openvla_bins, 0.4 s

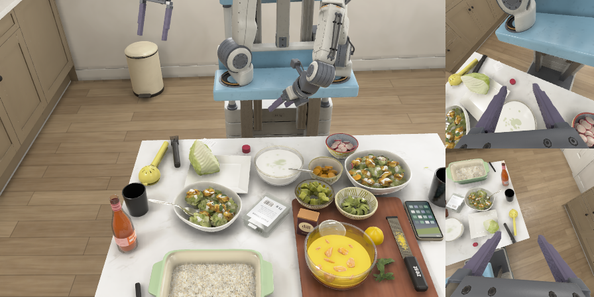R -227 -368 1411, -18 94 28, -91 -27 32, 80. L 190 -142 1463, -36 29 89, 86 -26 44, 56. Camera 1035, -6 -78 -62

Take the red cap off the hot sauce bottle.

128 128 128 128 128 128 255 118 143 153 100 175 144 179
